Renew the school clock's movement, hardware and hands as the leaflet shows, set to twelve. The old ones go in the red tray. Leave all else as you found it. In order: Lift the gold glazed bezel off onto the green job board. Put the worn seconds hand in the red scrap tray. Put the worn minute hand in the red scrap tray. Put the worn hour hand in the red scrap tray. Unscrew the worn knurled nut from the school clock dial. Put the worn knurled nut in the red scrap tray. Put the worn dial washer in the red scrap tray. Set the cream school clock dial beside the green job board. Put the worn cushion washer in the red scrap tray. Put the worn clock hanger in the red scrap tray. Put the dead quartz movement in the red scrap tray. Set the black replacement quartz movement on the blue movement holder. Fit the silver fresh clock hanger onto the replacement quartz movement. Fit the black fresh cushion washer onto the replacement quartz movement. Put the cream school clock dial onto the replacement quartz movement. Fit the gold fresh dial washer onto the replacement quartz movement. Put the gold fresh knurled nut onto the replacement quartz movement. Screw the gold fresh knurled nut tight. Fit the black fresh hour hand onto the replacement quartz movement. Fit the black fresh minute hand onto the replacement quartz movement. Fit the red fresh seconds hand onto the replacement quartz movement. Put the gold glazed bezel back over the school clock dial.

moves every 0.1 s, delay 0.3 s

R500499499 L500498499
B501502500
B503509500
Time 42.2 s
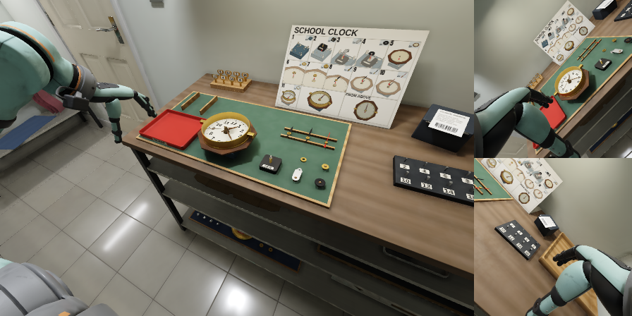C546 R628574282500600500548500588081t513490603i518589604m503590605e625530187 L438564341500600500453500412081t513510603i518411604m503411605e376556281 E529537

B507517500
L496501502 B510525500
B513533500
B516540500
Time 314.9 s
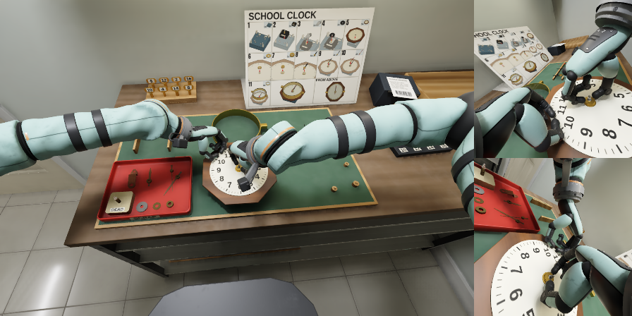C555 R503612322499600501446499584006t513526590i515551591m505537555e589553305 L490613332539587469437501423000t514469590i515452591m505463562e399560286 E495546

R500499499501525499500 Li500500501
R500499499501525499500t504509496m500500499
R500499499500524499500t504508497i501493497 Lt500501501
R499499499500516499500t502503499i501497499
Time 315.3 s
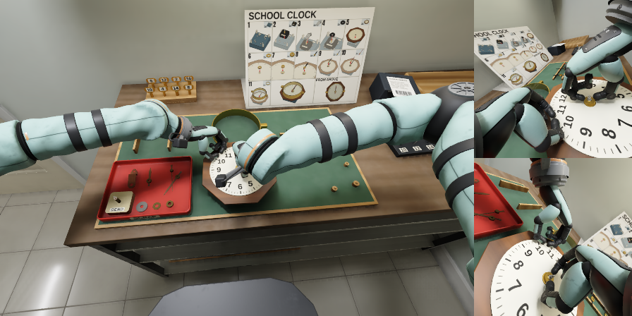C555 R504612322499600500481500598006t513526590i515551591m505538554e581552308 L490613332539587469437501423000t515469589i515452591m505463562e399560286 E495546

R499500499501505500500t500499500i500501500m500500501 Lt500500501
R500500499501499500500m500500501
R500500499500497499500t500497500i499502500
R500500499500482499500i500502500
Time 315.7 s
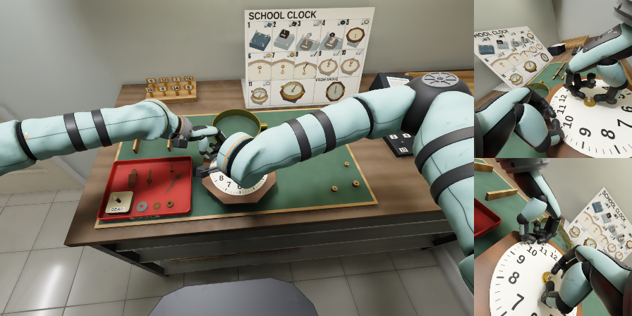C555 R504612322500600501511500599006t512526590i515550591m505538553e572550310 L490613332539587469437501423000t515470590i516452592m505463562e399560286 E495546

R500499500500463500500t500499500i500502500
R501499500500453500500
R501499500500451500500e539499485 Lt499500501
R500498500500451501500i500501500m500500502
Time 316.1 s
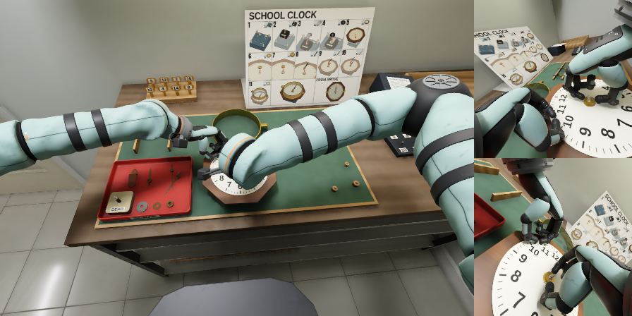C555 R504612322500600501500499600009t512523590i515552591m505538554e576552310 L490613332539587469437501423000t515469590i516452592m505463562e400560286 E495546

R499498499500450501500t501500500
R499499499500452501500
R499499500499454501500
R500498501499455501500
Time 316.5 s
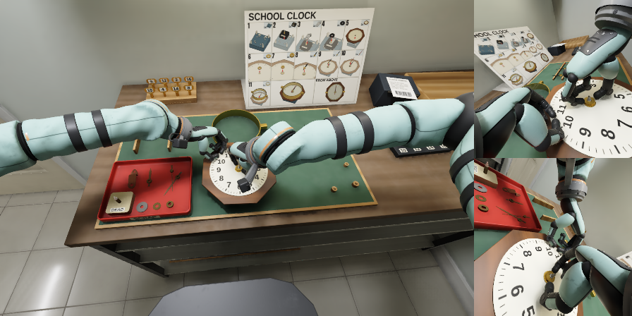C555 R503613322501600500434500575010t512523590i515554591m505538555e591553304 L490613332539587469437501423000t515469591i515452592m505463562e399560286 E495546

R499497501500456501500
R498497499500464502500t501505501i499501501m500499506
hold
Rt501504500m500499505
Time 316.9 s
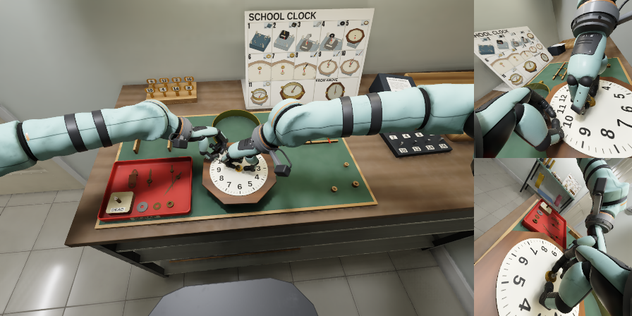C555 R503613322501600500401501514011t513523590i515555591m505538556e593546303 L490613332539587469437501423000t515469591i515452592m505463562e399560286 E495546

R500499499500502500500t501499499i500499499 Lt499501500
R500499499500503500500t501502498i501495498m500500499
Rt501505497i501492497m500500497
R500498499500506500500t501507497i501493497
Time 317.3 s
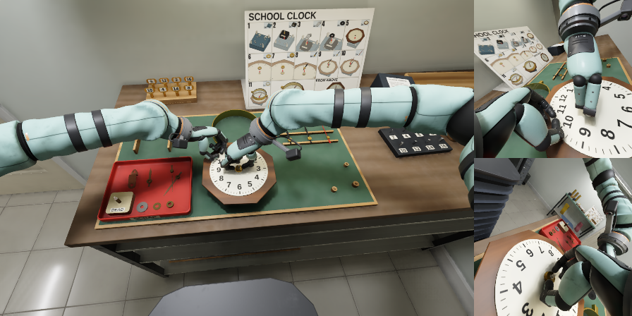C555 R503613322499600500402499483007t514526591i514556592m505537562e592550304 L490613332539587469437501423000t515469591i515452592m505463562e399560286 E495546

R500499499500515500500t500503498i500497499m500500497
R500499499500516500500t500502499i500498500m500500497
R500498499500509500500t501503499
Rt502505499i501497500
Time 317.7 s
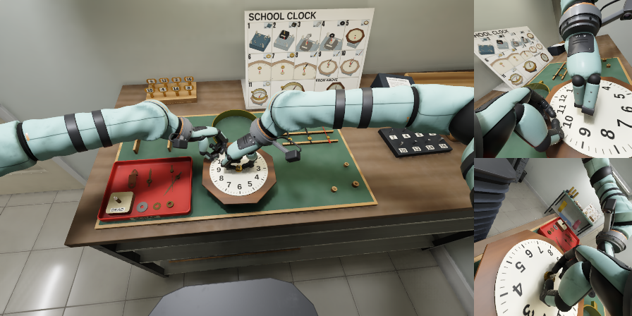C555 R503613322499600500401499486006t514526590i515553590m505536560e592549304 L490613332539587469437501423000t515469590i516452592m505463562e399560286 E495546

R500499499i501496499 Li500500499
Rt502506498i501495498m500501499
Rt501503499i500497499m500500499
R500500499500499500500t500500499i500499500m500500501
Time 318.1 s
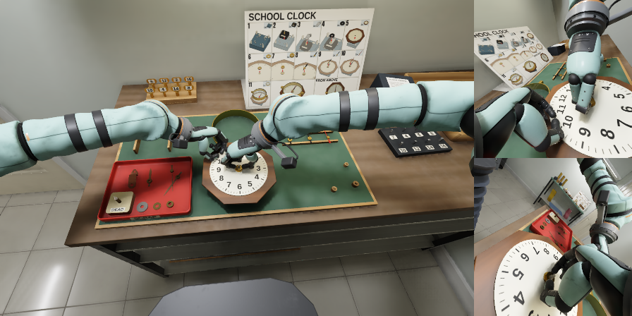C555 R503612322499600500400499504005t514527590i515552591m505536557e593546304 L490613332539587469437501423000t515469590i516452592m505463562e399560286 E495546

Rt500499500i500501500m500499501 Li500500501
Rt500498500i500502500
R500499499500492499500t500498500i500503500
R500499499500473499500
R499499499500458500500m500500501
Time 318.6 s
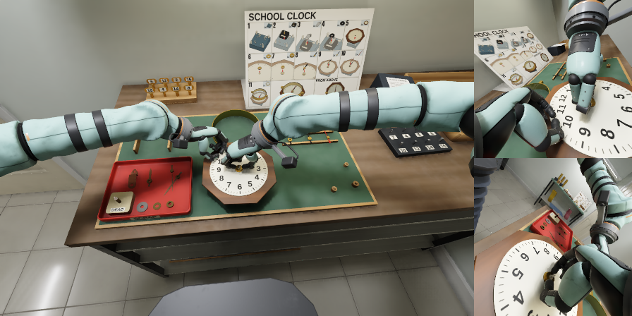C555 R503613322499600500400499503006t514526590i515552591m505536557e593546304 L490613332539587469437501423000t515469590i516452591m505463562e399560286 E495546

R498499498500453500500t500499500
R498498498500453500500i499500500m500500502
R499498498500453500500m500500503
R499498498500453500500i499501501m500500503
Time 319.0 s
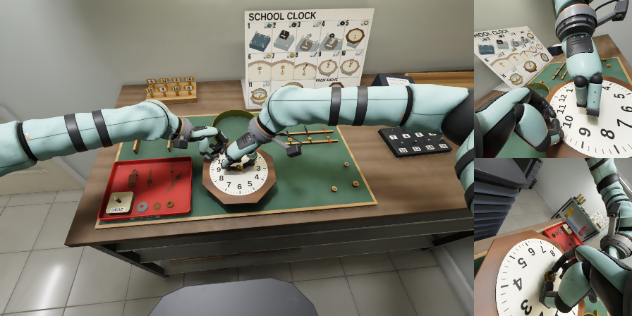C555 R503613322500600500406500467009t514524590i515555591m505536557e589552305 L490613332539587469437501423000t515469590i516452592m505463562e399560286 E495546

R499499498500453499500m500501503e455497509
R500499498501462499500 Li499499500
R500498499501480499500
hold
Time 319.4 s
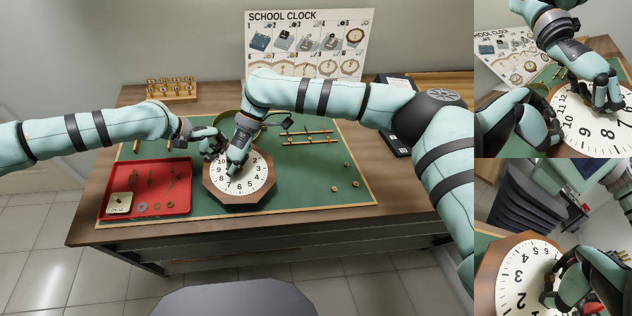C555 R502613322498600499451498413009t514524590i515555591m505536560e574556309 L490613332539587469437501423000t515469590i516452592m505463562e399560286 E495546

hold
R502499499 Lt500501501
R502499498
R501499498t501504501i501495500
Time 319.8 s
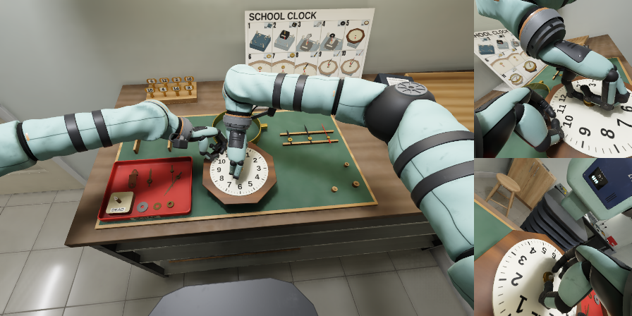C555 R502612321499600499485499401010t514524590i514556592m505537562e565555311 L490613332539587469437501423000t515469590i515452592m505463562e400560286 E495546

hold
Rt500499501i501495500
Rt500499500i500495500
Li499500500
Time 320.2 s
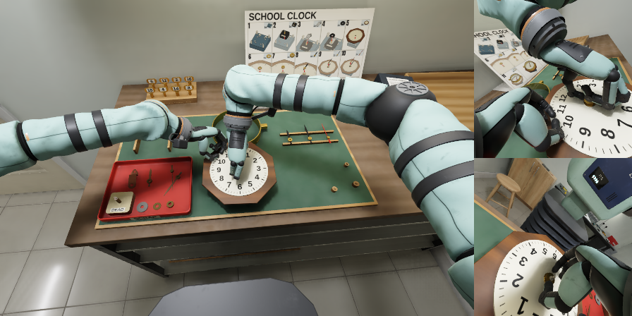C555 R502613321500600499484499401010t514524590i514555592m505537562e565555311 L490613332539587469437501423000t515469590i515452592m505463562e400560286 E495546

Rt500503498i500497498
Rt501505498m500500498
Rt501506498i501496498m500500497 Li500501500
R500499499500506500500 Lt499501500
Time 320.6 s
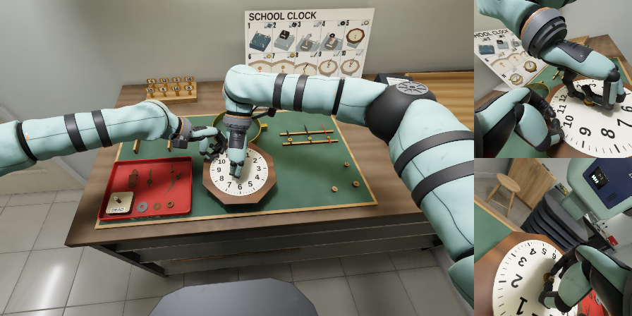C555 R502613321500600499484499401007t514523591i515550592m505537562e565555311 L490613332539587469437501423000t515469590i515452592m505463562e400560286 E495546

R500499499500517500500i501495498m500500498
R501500499500524500500
R501500499500526500500
R500500499500526500500 Lt499500501
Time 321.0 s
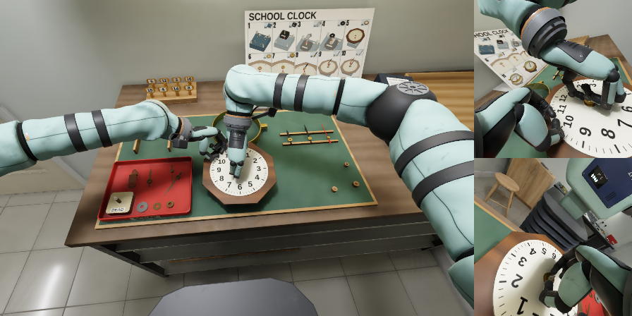C555 R502612321500600499481499402006t515525590i515550592m505537559e566555311 L490613332539587469437501423000t515469590i515452592m505463562e400560286 E495546

R501500499500526501500
R501500499500527501500e522498495
R501500499500527500500 Li500499500
R501500499500526500500
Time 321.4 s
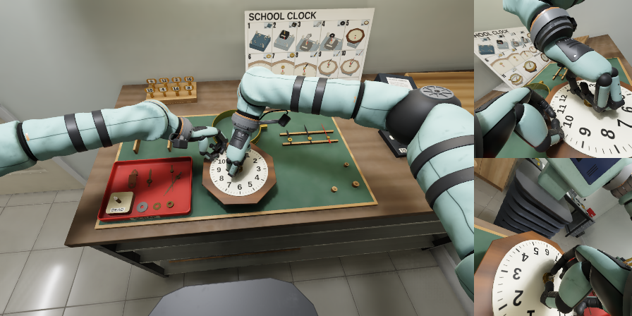C555 R502612321500600500446500416006t513525591i515550592m505537558e575555309 L490613332539587469437501423000t515469590i515452592m505463562e399560286 E495546

R501500499501526501500t505506498i501494498m500500498
R501501499501527501500 Lt499502501
R501501499500527500500t505508497i501494497m500500498
R502501499500526500500
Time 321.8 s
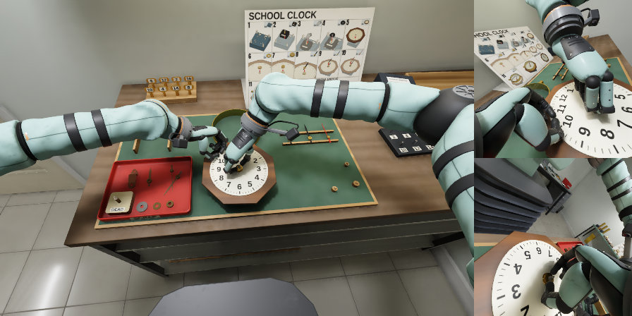C555 R502612322500600500417500444006t512525591i515550592m505537558e584553307 L490613332539587469437501423000t515468590i515452592m505463562e399560286 E495546

R502501499500526500500t505509496i501493496m500500498e508485497
R501501499500527500500
R501501499501527500500t505510496i501491496m500500498 Lt499502501
R501501498501526501500
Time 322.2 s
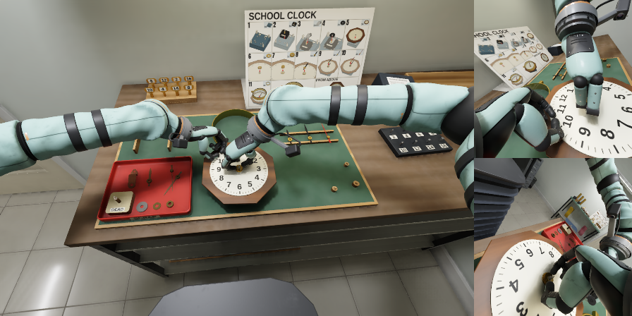C555 R502612322500600501402500481006t512525591i516550592m505537556e591549305 L490613332539587469437501423000t515468590i515452592m505463562e399560286 E495546

R501501498500526501500 Lt499503501
R501500498500521500500
R501500498500510500500t506510496m500501499
hold
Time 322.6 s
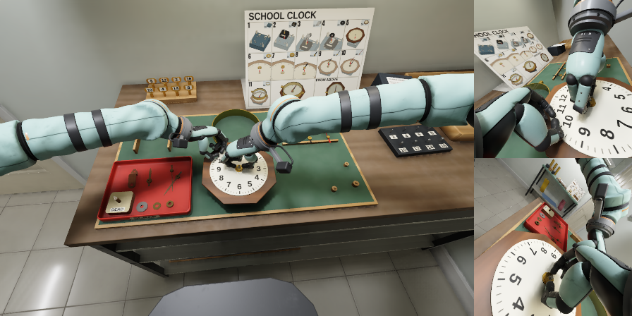C555 R502612322500600502402500520006t512525590i516550591m505537554e592542304 L490613332539587469437501423000t515468590i515452592m505463562e399560286 E495546

R500501498500501500500 Li500501500
hold
Rt507510495
R500501498500506500500
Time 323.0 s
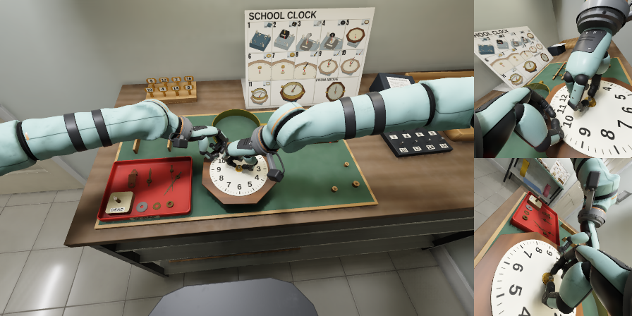C555 R503612322500600501407499538006t511525591i515550592m505538553e593543303 L490613332539587469437501423000t515469590i515452592m505463562e399560286 E495546

R501501498500517500500
R501501498500524499500
R500501498501526500500
R500501497501527500500
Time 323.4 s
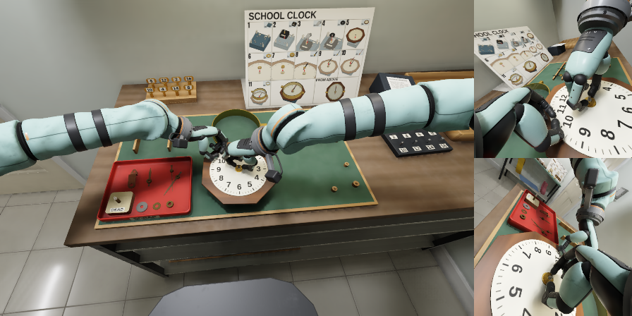C555 R503612322500600501409499541006t511525591i515550591m505538553e593544303 L490613332539587469437501423000t514469590i516452592m505463562e399560286 E495546

R499501497501527500500t508510495
R499501497501521500500
R498501497500510500500 Lt500501501
hold
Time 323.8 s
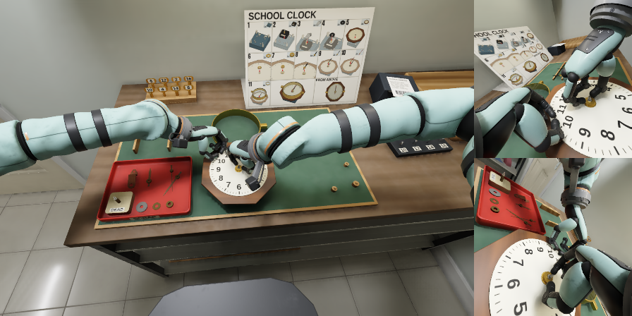C555 R503612323501600502434499575006t511526590i515550591m505538553e591548304 L490613332539587469437501423000t514469590i516452592m505463562e399560286 E495546

hold
Rt506507497i501494497 Lt500500501
R497500497500499499500t502502499i500498499
R497500497500500499500t500499500i500501500
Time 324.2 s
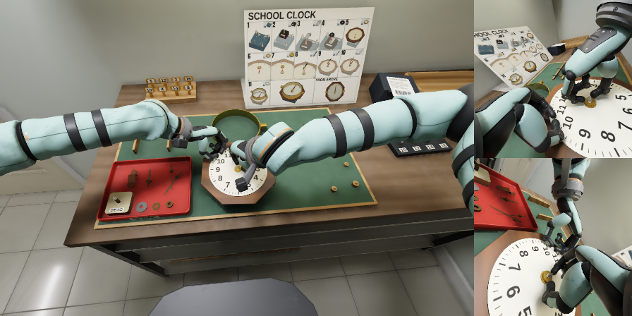C555 R503612323500600502445499584005t511526590i515550591m505538553e588549305 L490613332539587469437501423000t514470590i516452592m505463562e399560286 E495546

Rt500498500 Lt500500501
Rt501497500i500502500
R499498498500499500500t501497501i500503500
R500491499t500496500i500505500
R502483501500498500500t500498500i499504500m500500501
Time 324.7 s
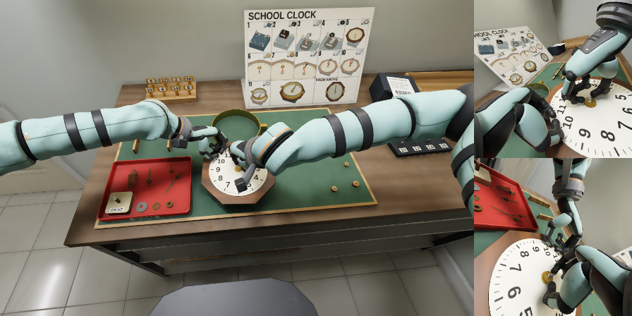C555 R503612322501600502445499584006t510526589i515550591m505538553e588549306 L490613332539587469437501423000t515469590i516452592m505463562e399560286 E495546

R512484509500490499500t502500500m500499504
R523489518500482499500m500498506
R532493525499475500500t503501500m500499506
R537496529498470500500t502500500m500500505 Lt500501500
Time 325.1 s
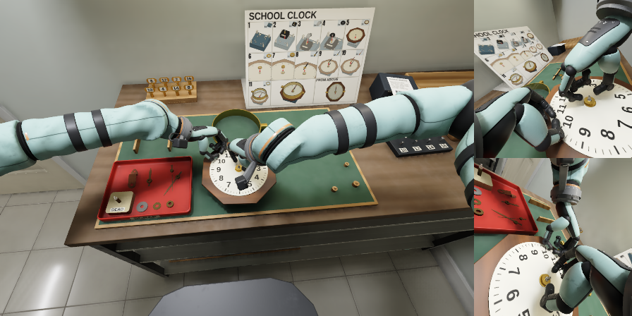C555 R503609322501600502444499583013t511522590i515555591m505538553e589547305 L490613332539587469437501423000t515469590i516452592m505463562e399560286 E495546

R538499532499469501500
R536500532500471501500m500500502e513508491
R537504532501472500500e507523496 Lt499500500
R538509531500473500500
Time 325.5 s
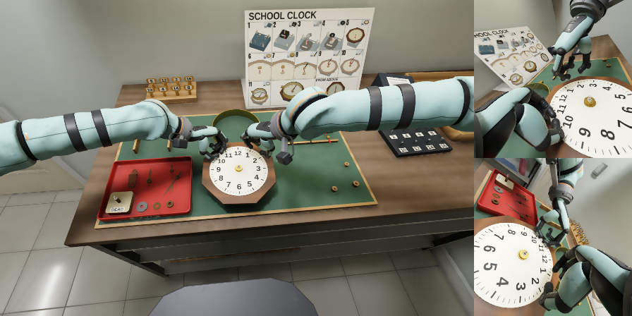C555 R516606333502600500418501557011t514522590i514556591m505536560e602541298 L490613332539587469437501423000t515469590i516452592m505463562e399560286 E495546

R536513529499475501500 Li500499500
R534514527500477500500
R525515519500482500500
R513515510500490500500
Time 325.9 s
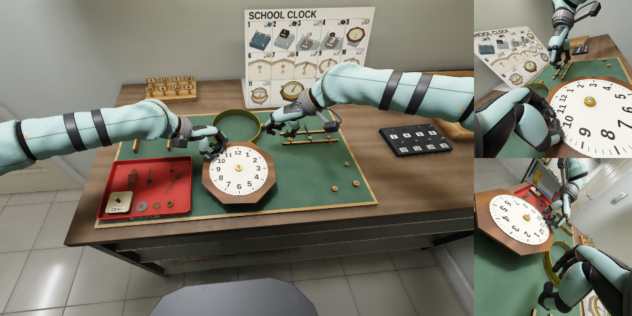C555 R532608347501600500402501518011t514522590i514556591m505536562e606547295 L490613332539587469437501423000t515469590i516453592m505463562e399560286 E495546

R505510504501496499500
hold
hold
hold
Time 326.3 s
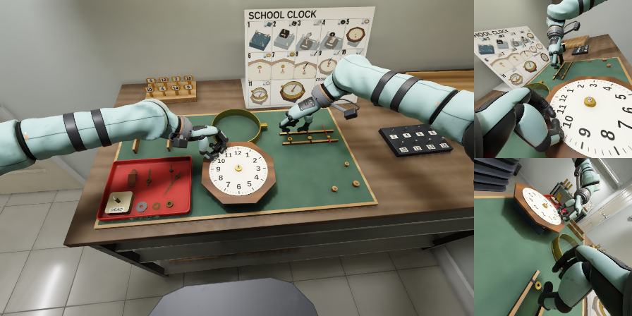C555 R543615357499600499400499492011t514522590i514556591m505536562e600556298 L490613332539587469437501423000t515469590i516452592m505463562e399560286 E495546

hold
hold
R499499499
R498499499
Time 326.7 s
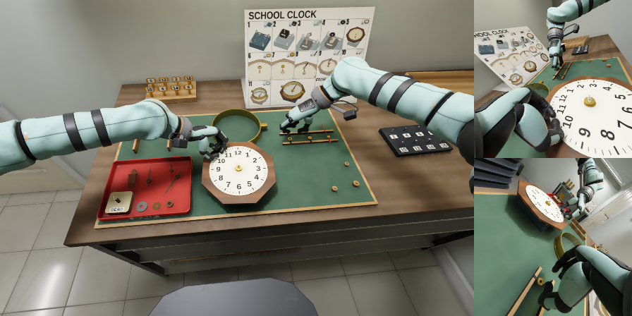C555 R544617357500600500400500491011t514522590i514556591m505536562e600557299 L490613332539587469437501423000t515469590i516452592m505463562e399560286 E495546

hold
hold
R499504499500499500500
R499509499
R499511499
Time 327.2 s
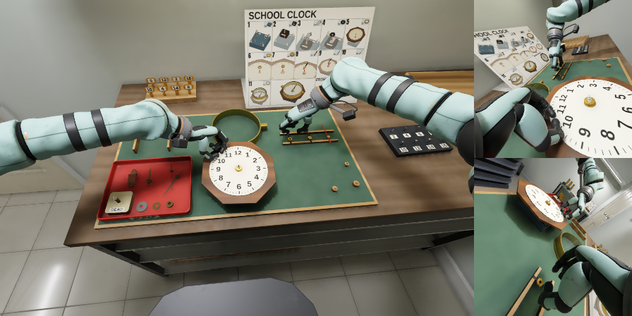C555 R544617357500600500400500491011t514522590i514556591m505536562e599557299 L490613332539587469437501423000t515469590i516452592m505463562e399560286 E495546

R498511499
R499510499
R500508499
hold
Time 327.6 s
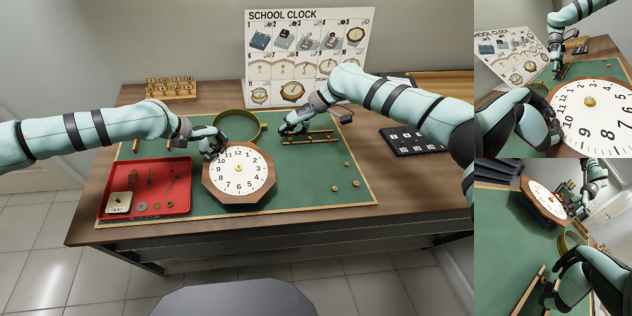C555 R543621357500600500400500490011t514522590i514556591m505536562e598559299 L490613332539587469437501423000t515469590i516452592m505463562e399560286 E495546

hold
Rt500502500i500497500
R499499499t500504500i500495500 Lt499500501
hold
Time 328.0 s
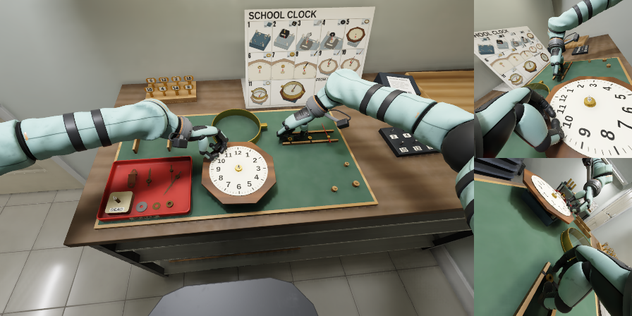C555 R543624357500600500400500490011t514522590i514556591m505536562e597562299 L490613332539587469437501423000t515469590i516452592m505463562e399560286 E495546

Rt500504500i500496500
hold
hold
Rt500502500i500499500
Rt500498500
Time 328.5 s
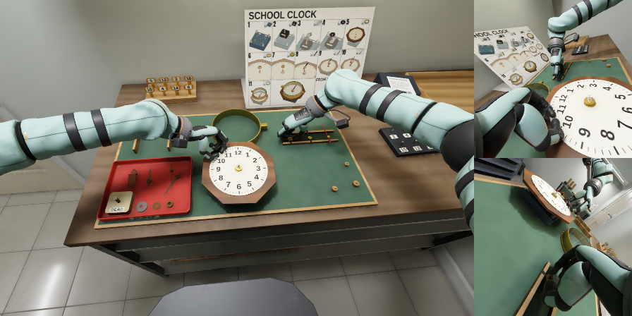C555 R543624357500600500400500490005t514526590i515551592m505536562e597562299 L490613332539587469437501423000t515469590i516452592m505463562e399560286 E495546

Rt501500499i501497498m500500499
Rt501502499i501496498m500500497 Lt499501500
hold
Ri500496499m500500497
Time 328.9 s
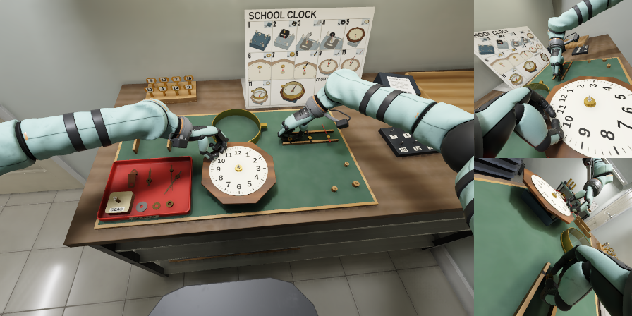C555 R543624357500600500400500490003t514528590i515550592m505536562e597562299 L490613332539587469437501423000t515469590i516452592m505463562e399560286 E495546

R500498499m500500497
R500496499t500504499
R500493499t500504498m500500497
R500491498
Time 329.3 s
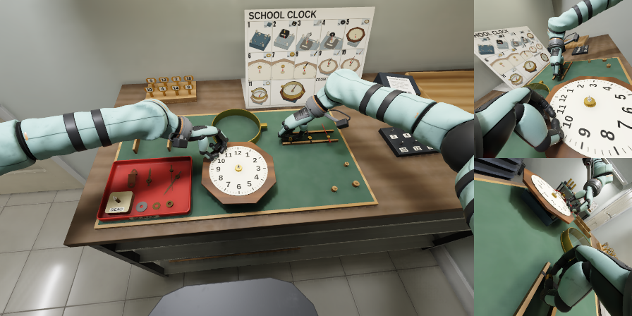C555 R543624357500600500400500490003t515527590i515549591m506536559e597562299 L490613332539587469437501423000t514469590i516452592m505463562e399560286 E495546

R500490498m500501498
R500488499t500503499m500501500
R499487499i501497499m500500501
R499492499
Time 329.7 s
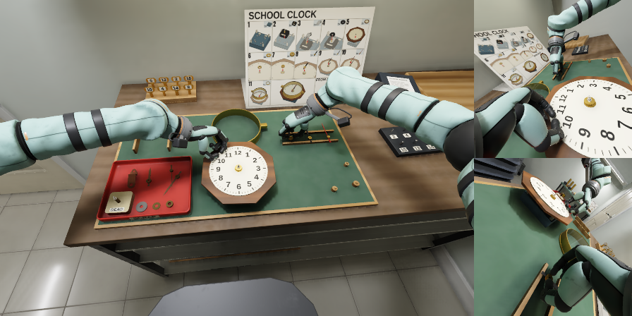C555 R543622357500600500400500490003t515527590i515548592m506537555e598561299 L490613332539587469437501423000t514469590i516452592m505463562e399560286 E495546

Rt500502499m500500501
Ri500498499m500500502
hold
R499497498t500501499m500500502
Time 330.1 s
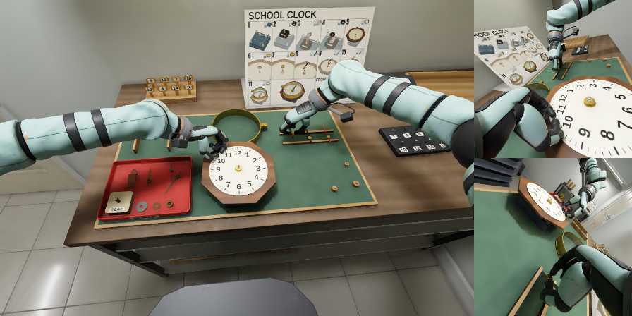C555 R543618357500600500400500490003t515527591i516548592m506537556e598559299 L490613332539587469437501423000t514469590i516452592m505463562e399560286 E495546

R494494494i500499500m500500502e499495501
R488490490t500501500m500500502e501492500
R481483483500501500500m500500502e505489498
R475479477500502500500i500499499
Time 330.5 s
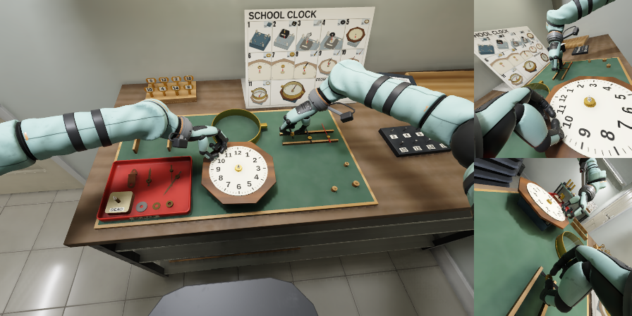C555 R543618357500600500400500490004t515526590i515548592m506537558e599558299 L490613332539587469437501423000t514469590i516452592m505463562e399560286 E495546

R470478473500503500500
R466480470499503501500m500500501 Lt500500501
R464483469499502501500
R463489468499502500500
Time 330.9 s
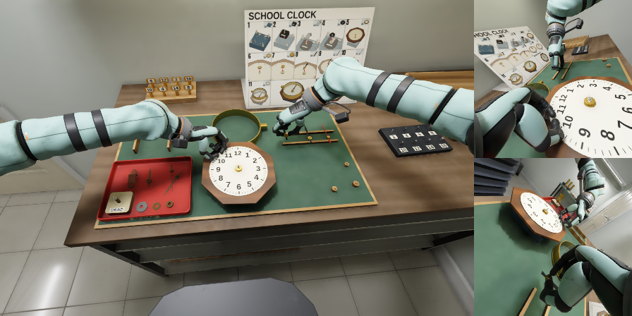C555 R535612350500600501400500492004t515527591i515548592m506537560e601553298 L490613332539587469437501423000t514469590i516452591m505463562e399560286 E495546

R462493467500502500500e490490507
R463496468500502501500e486491509
R466498470500502501500
R471499474500502501500
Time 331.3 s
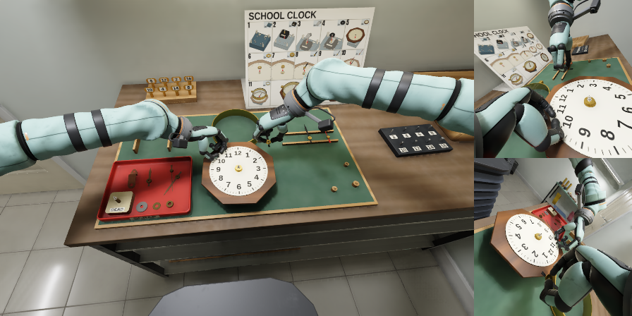C555 R520606337500600500400500496003t515526591i515548592m506537561e601548299 L490613332539587469437501423000t515469590i516452592m505463562e399560286 E495546

R480502481m500500501
R489505489
R495504495
hold
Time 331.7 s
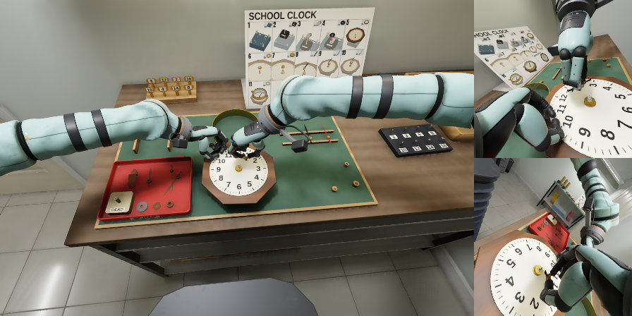C555 R505605324500600501400500499003t515527591i515548592m506537561e595544303 L490613332539587469437501423000t515468590i516452592m505463562e399560286 E495546

Lt499501500
hold
hold
hold
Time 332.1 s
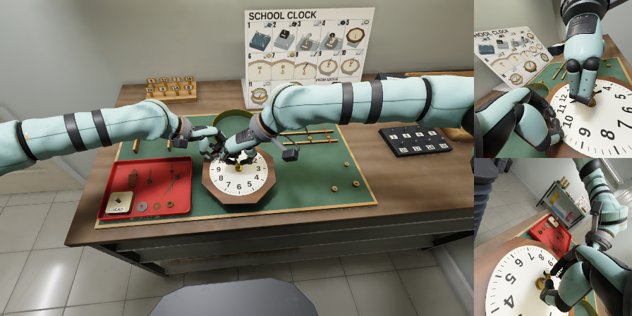C555 R502607322499600500400499499003t515527591i515548591m506537561e593545304 L490613332539587469437501423000t515468590i516452592m505463562e399560286 E495546

R501499499
hold
hold
hold
R503499503
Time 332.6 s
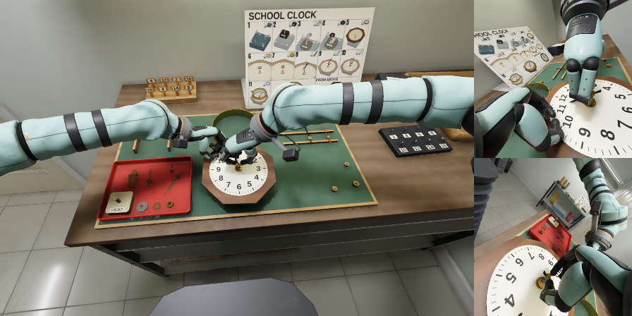C555 R502607322499600500400499499003t515527591i515548591m506537561e593545303 L490613332539587469437501423000t515469590i516452591m505463562e399560286 E495546

R505500507
R506500509
R506500509500501500500t500502500i500502500m500500501
R505501508
R505503506
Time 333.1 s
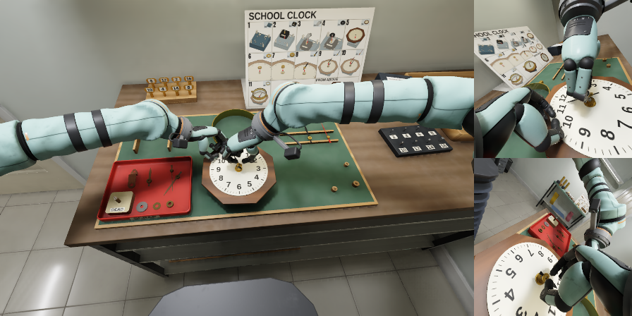C555 R503607323499600500400499499003t515527591i515548591m506537561e594546303 L490613332539587469437501423000t515469590i516452591m505463562e399560286 E495546

R503505503
R501506501
R500506499
R500506499t500497500i499503500
